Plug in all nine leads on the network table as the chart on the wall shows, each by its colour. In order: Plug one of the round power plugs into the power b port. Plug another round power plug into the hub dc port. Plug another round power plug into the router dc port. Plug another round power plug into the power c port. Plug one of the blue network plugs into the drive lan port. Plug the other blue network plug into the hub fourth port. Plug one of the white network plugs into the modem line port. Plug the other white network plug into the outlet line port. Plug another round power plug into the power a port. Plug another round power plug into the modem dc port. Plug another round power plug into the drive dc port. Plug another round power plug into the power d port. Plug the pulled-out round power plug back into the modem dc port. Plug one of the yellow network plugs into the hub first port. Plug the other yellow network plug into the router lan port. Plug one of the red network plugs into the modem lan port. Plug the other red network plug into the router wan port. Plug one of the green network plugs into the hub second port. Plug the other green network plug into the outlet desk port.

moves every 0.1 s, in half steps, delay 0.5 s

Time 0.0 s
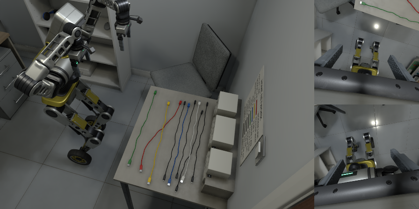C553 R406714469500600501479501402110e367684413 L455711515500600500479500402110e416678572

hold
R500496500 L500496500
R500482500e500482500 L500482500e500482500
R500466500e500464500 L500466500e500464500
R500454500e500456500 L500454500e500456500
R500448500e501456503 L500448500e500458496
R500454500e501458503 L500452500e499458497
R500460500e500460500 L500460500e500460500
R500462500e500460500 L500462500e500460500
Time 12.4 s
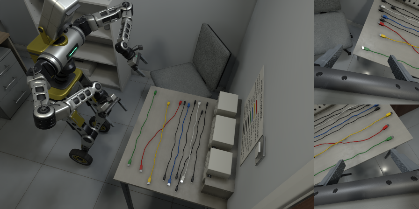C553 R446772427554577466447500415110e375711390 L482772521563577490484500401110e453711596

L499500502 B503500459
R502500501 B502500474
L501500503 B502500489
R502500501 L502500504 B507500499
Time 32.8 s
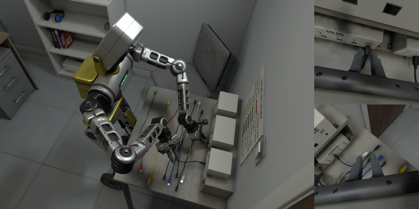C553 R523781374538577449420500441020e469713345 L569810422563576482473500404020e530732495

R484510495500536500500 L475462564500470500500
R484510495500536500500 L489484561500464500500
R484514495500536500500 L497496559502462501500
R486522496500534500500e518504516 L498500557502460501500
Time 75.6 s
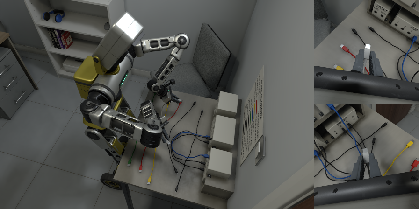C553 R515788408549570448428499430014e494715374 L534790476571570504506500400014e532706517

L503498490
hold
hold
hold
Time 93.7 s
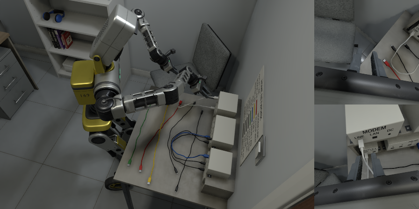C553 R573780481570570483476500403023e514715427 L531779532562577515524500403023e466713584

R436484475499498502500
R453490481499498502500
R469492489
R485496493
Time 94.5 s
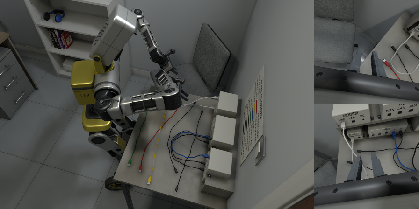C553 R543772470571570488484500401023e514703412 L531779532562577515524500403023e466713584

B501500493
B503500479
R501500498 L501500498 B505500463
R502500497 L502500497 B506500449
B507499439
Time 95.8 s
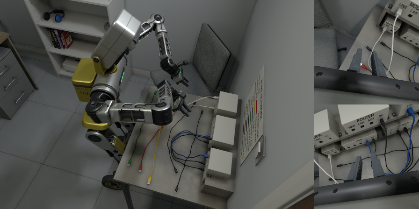C553 R544772435565570469457500410023e499703386 L551779498564577497496500400023e506713565

L501500503
hold
hold
hold
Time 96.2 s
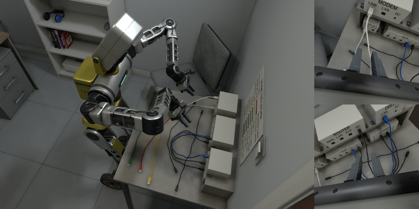C553 R542772422561570462447500415023e494703380 L556779484563577490485500401023e516713557

hold
R498502492500504500500 L501502498500494500500
R496504479500510500500 L503502495500488500500
R495508466502518501500 L506504490500482500500
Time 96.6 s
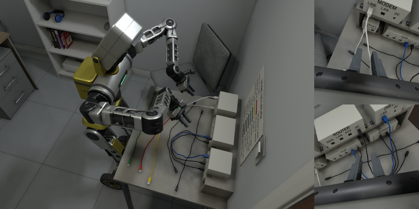C553 R542772423561570462447500415023e494703380 L555779485563577490485500401023e515713558

R491512457502524501500 L510506487500476500500
R490514447502530501500 L511508486500470500500
R489514437502534501500 L512510484500464500500
R487516436503534502500 L510510483500462500500
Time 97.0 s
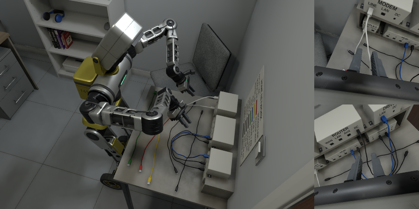C553 R542773421560570460444500417023e494703380 L556779484564577493489500401023e517713556

R487516436502536501500 L510508483500464500500
R485516435502536501500 L510508483500464500500
R487514436502536501500 L510510483500464500500
R486516438503536502500 L510510480500464500500
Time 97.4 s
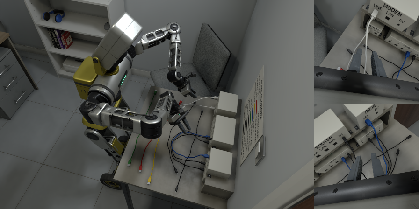C553 R540776410549571449428501431023e493706376 L558781481564577507512500401023e523714545

R486516438502534501500 L510508480500464500500
R486516438502534501500 L509508482500464500500
R486516438502536501500 L509510482500462500500
R485516440502536501500 L511518486500464500500
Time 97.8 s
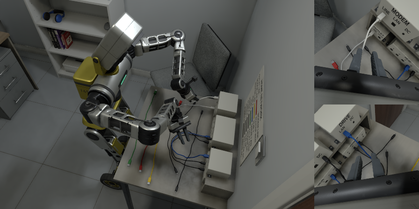C553 R537779396533572439412501453023e491708370 L561783477559577525539500408023e528717532

R485516440503534499500 L512526491500466500500
R485520440504534500500 L514536499500468500500
R486526442503534502500 L516544505500470500500
R488536451502534501500 L519554511500472500500
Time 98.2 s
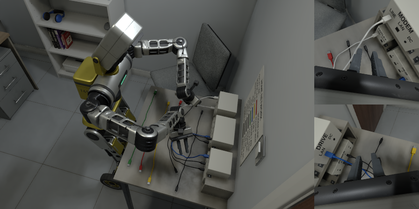C553 R534783382515574434402501478023e488712365 L563785473550577541563500423023e530721519

R489546456502530501500 L520562517500474500500
R492558463502526501500 L519564519500476500500
R495564466501524498500 L519562519500478500500
R495566474501522498500 L515548514500482500500
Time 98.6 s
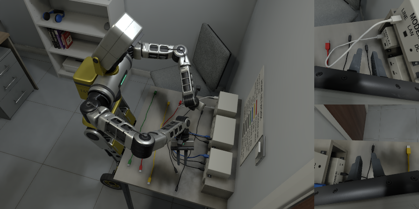C553 R530787368497575434400500505023e485715360 L566793473538577552581500441023e530727511

R495562481500518500500 L510532511500488500500
R497548486500512500500 L505516503
R498530492501508498500
R499514497
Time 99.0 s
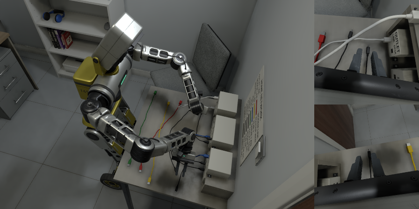C553 R529800360483576437403500526023e485723360 L570806477527577558591501458023e529736505

R500504500
hold
hold
R499508495 L502508504
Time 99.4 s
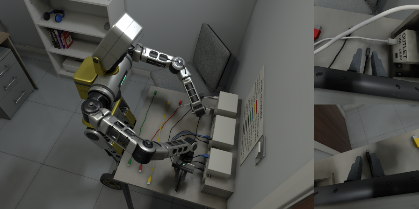C553 R528810356476576440407500537023e486730362 L571811478524577560593501463023e528739503

R498520492502498501500 L507518509499498497500
R496530488502496501500 L512530512
R495534485500494500500 L514534511500498500500
R496532488 L511530509
R499526495 L506526506
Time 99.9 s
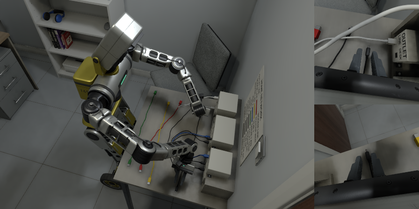C553 R528811356477577440407500537023e485731362 L572811478524577560593500462023e528739503

R501520498 L503522502
R500518500 L500518500
L500510500
hold
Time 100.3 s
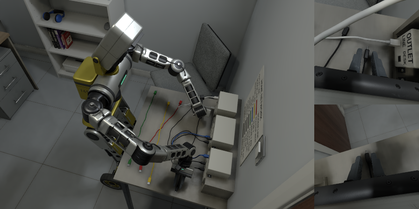C553 R527818353478577440406500534023e485735362 L574818481523576560593500464023e526743501

hold
R500502500500500500477 L500504500498500499477
hold
hold
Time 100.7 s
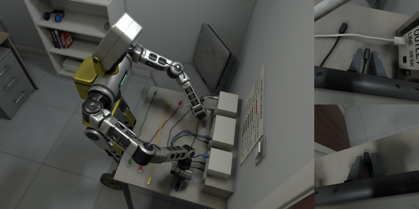C553 R527822353478577440406500534023e485737363 L574821481523576560593500464023e525745500

L503504499500500500500
hold
L503504499
hold
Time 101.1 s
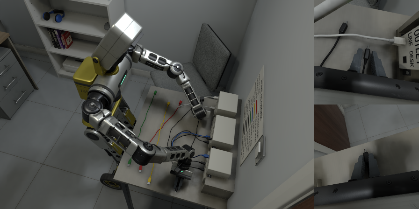C553 R526822353478577440406500534011e485737363 L574821481523576560593500464011e525745500

hold
R493488503500496500500 L495494492498502499500
R485472505500494500500 L487482483498506499500
R474450508500490500500 L476464474500508500500
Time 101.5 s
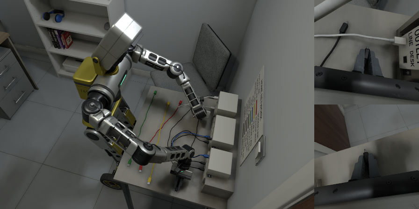C553 R526822353478577440406500534011e485737363 L574821481523576560593500464011e525745499

R462440512500484500500 L466452468502510501500
R450440514500476500500 L449444465502516501500
R437448516499468502500 L432444469500520500500
R432462515499464502500 L419452484500524500500
R432474515501464503500 L410464497502526501500
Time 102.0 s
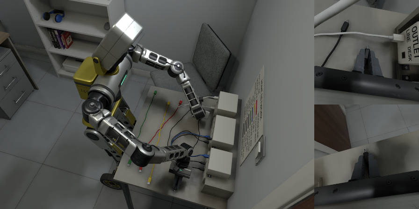C553 R523816354481577439404500529011e483732358 L571818477526576559592499461011e526742501

R433478514501464503500 L406472504502528501500e508464519
R435480515500462500500e443494463 L405474506500528500500e507460509
R437480516500462500500e440500464 L403474507500526500500e505458496
R439480517500464500500 L404474508502526501500e503450479
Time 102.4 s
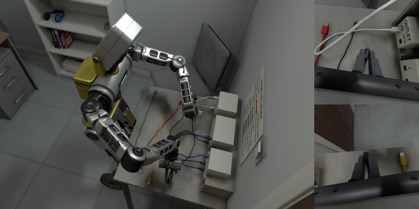C553 R511804357496577436400500506011e473722348 L557806471535576554585499447011e529735506

R457480525500464500500 L411472507502530501500e499452467
R478482536500462500500e483500494 L425472508502532501500
R514484550499462502500e512506503 L458474507502534501500
R543490564499464502500e541510520 L494478506502534501500
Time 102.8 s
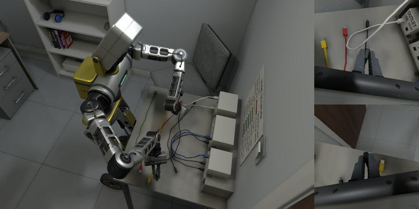C553 R496800361514577437403500478011e461720340 L537800472546576545571498430011e530727509

R568492574500464500500e567500536 L529480506500534500500
R579494578502464501500 L551480508500536500500
R583492580503466499500 L563480508500536500500e495466574
R584496578501466498500 L566482507500536500500
